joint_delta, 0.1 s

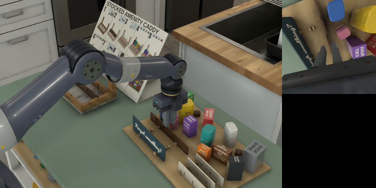R joints 2 72 35 0 73 94, 709 -25 76, -1 0 -100, 99 -10 -1, 17. Torso joints 575. Base. Camera -34 -794 963, 51 63 -59, 78 -62 0

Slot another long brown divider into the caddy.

R499506500500494501500 B500500500
